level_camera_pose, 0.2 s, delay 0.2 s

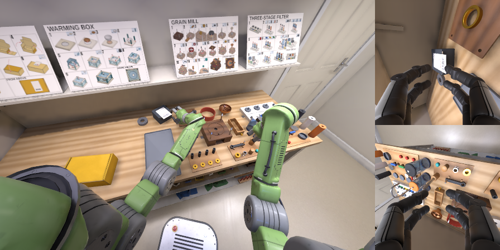R 358 498 389, 26 87 42, -85 42 -32, 34, tips 18 -25 147, 18 25 147, -18 25 147, -18 -25 147. L -85 578 614, -51 47 72, 27 88 -39, 26, tips 18 21 147, 18 -21 146, -18 -21 146, -18 20 146. Base. Head 10 48. Camera 738, 0 75 67, 100 0 0
R590625347526587542415542468034t500500500i500500500m500500500r500500500 L479644404449547572527588461026t500500500i500500500m500500500r500500500 B500500500 E500500

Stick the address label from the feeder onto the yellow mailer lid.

R590625347526587542415542467034 L473660408441547566531588465026t500500499
